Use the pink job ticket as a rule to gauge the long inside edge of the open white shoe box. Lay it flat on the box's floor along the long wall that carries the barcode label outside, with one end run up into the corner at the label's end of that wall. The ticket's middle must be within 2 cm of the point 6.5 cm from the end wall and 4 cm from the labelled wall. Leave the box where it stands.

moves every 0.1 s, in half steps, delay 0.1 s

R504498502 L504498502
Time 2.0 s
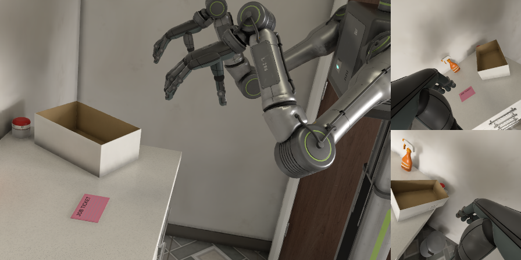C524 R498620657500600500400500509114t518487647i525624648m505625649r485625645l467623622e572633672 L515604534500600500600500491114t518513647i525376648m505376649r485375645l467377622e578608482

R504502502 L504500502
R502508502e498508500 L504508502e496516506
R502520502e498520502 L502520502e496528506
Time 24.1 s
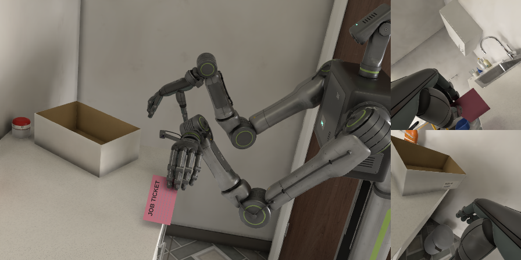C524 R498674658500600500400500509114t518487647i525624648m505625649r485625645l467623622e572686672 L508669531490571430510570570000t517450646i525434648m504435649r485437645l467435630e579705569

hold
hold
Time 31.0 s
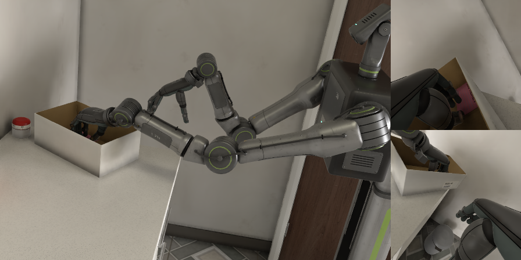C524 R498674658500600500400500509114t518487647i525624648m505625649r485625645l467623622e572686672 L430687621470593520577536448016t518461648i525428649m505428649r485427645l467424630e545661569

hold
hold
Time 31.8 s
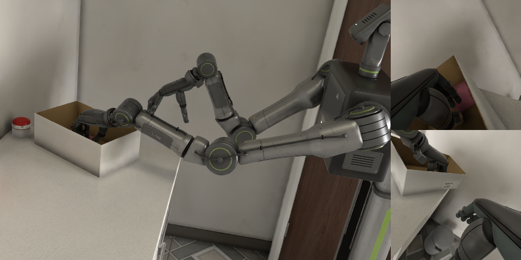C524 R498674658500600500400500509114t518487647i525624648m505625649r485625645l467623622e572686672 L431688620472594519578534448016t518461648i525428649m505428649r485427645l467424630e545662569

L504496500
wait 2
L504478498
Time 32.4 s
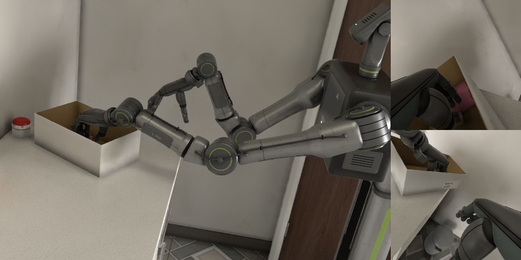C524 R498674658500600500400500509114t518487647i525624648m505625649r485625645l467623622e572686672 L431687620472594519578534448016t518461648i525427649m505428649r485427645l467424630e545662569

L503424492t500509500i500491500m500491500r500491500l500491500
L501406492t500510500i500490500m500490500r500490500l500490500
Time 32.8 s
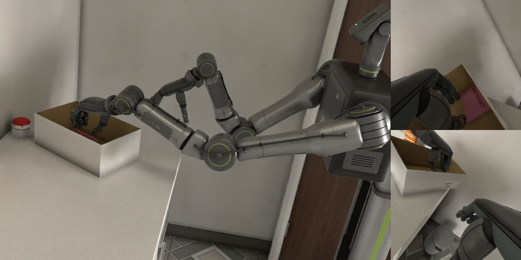C524 R498674658500600500400500509114t518487647i525624648m505625649r485625645l467623622e572686672 L431675619472594519578534448037t518472648i525417649m505417649r485416645l467413630e543658568

L499376492t500500501i500501500m500500501r500501500l500501500
L515378489t500501500i500499500m500499500r500499500l500499500
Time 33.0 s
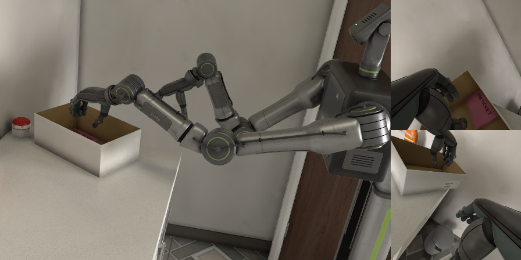C524 R498674658500600500400500509114t518487647i525624648m505625649r485625645l467623622e572686672 L431665618471594519578534448046t518476648i525412649m505412649r485412645l467409630e541653567

L533384483t500504500i500496500m500496500r500496500l500496500
L560406475t500508500i500491500m500491500r500491500l500491500
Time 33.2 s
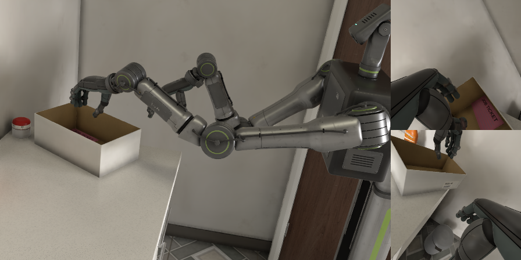C524 R498674658500600500400500509114t518487647i525624648m505625649r485625645l467623622e572686672 L432655617472594519578534448045t518476648i525413649m505413649r485412645l467410630e540648567

L578428472t500510500i500490500m500490500r500490500l500490499
L586452473t500511500i500489500m500489500r500489500l500491500
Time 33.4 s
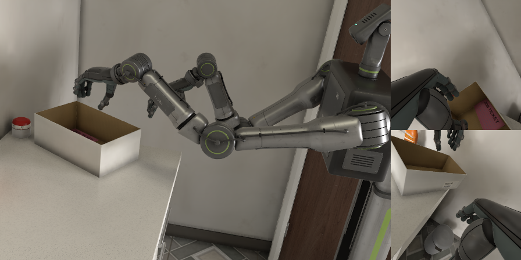C524 R498674658500600500400500509114t518487647i525624648m505625649r485625645l467623622e572686672 L436647615471594519578534448057t518481648i525407649m505407649r485406645l467403630e539647565

L576468476t500511500i500489500m500490500r500489500l501494500
L553482486t500511500i500489500m500489500r500489500l501494499
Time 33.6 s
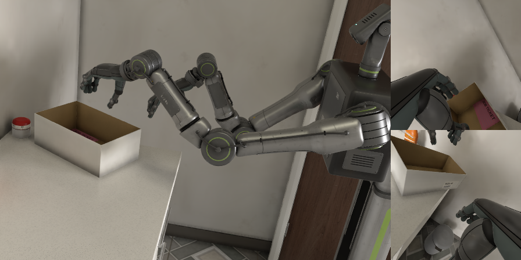C524 R498674658500600500400500509114t518487647i525624648m505625649r485625645l467623622e572686672 L443643613471594519578535448071t518488648i525400649m505400649r485399645l467397630e540651562

L530492494t500511500i500490500m500490500r500490500l500492498
Lt500511500i500490500m500489500r500490500l499489496
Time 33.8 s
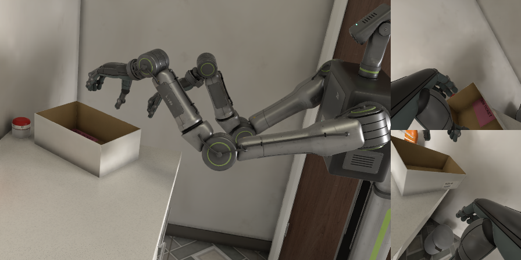C524 R498674658500600500400500509114t518487647i525624648m505625649r485625645l467623622e572686672 L447642612471594519578535448085t518495648i525392649m505393649r485392645l468393630e541654560

Lt500511500i500490500m500490500r500490500l499489495
Lt500510499m500489500r500490500l500491496
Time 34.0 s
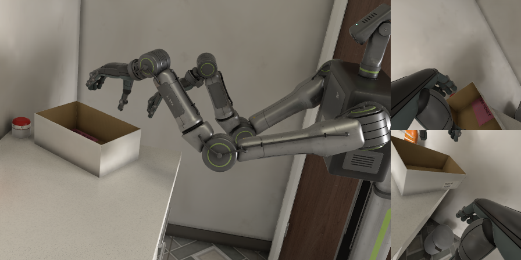C524 R498674658500600500400500509114t518487647i525624648m505625649r485625645l467623622e572686672 L448642612471594519578534448100t518503648i525385650m504386649r485385645l467387627e541654560

Lt500508499i500494500m500491500r500491500l499492496
Li500495499l499494497
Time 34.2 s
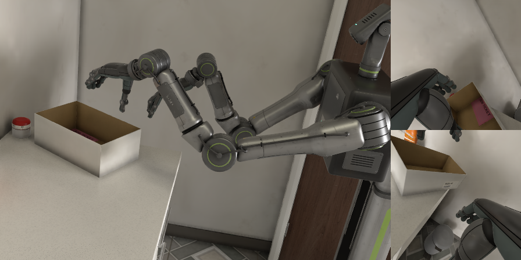C524 R498674658500600500400500509114t518487647i525624648m505625649r485625645l467623622e572686672 L448642612472594519578534448112t518509648i525380649m504379649r485378645l467381625e541654560

hold
hold
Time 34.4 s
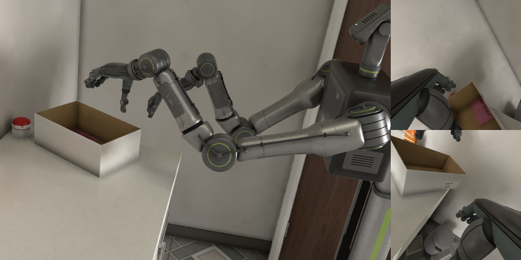C524 R498674658500600500400500509114t518487647i525624648m505625649r485625645l467623622e572686672 L448642612472594519578534448114t518513647i525377649m504375649r485375645l466377623e541654560

hold
hold
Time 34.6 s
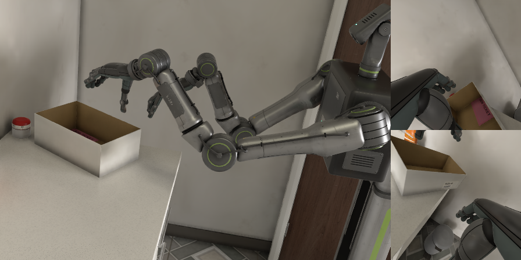C524 R498674658500600500400500509114t518487647i525624648m505625649r485625645l467623622e572686672 L448642612472594519578534448114t518513647i525376648m504375649r485374645l466377622e541654560

hold
hold
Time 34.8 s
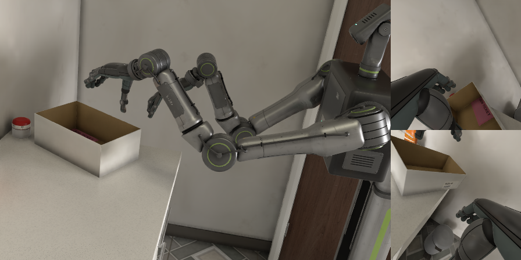C524 R498674658500600500400500509114t518487647i525624648m505625649r485625645l467623622e572686672 L448642612472594519578534448114t517513647i525376648m504375649r485374645l466377622e541654560

hold
hold
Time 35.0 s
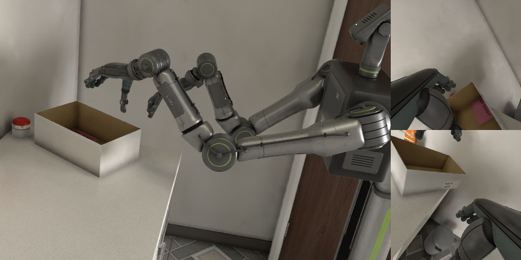C524 R498674658500600500400500509114t518487647i525624648m505625649r485625645l467623622e572686672 L448642612472594519578534448114t517513647i525376648m504375649r485374645l466377622e541654560

hold
hold
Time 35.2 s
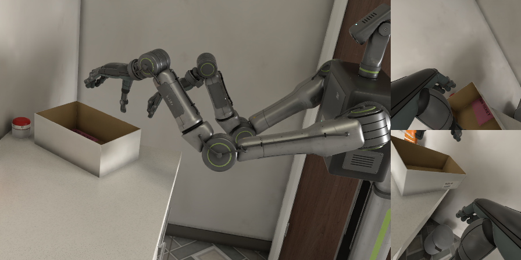C524 R498674658500600500400500509114t518487647i525624648m505625649r485625645l467623622e572686672 L448642612472594519578534448114t517513647i525376648m504375649r485374645l466377622e541654560

done
